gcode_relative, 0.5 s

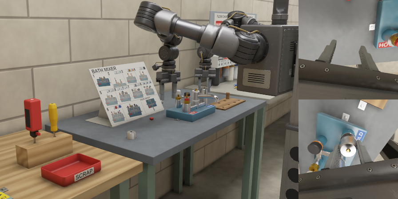R 478 -90 945, 0 0 -100, -78 -62 0, 39. L 461 230 959, 1 -1 -100, -23 -97 1, 56. Base. Camera -585 1430 1304, 68 -70 -22, -72 -70 1

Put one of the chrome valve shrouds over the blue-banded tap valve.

T1 G91 G1 X0.2 Y0.2 Z-19.1 A0.0 B0.0 C0.0 S30.1
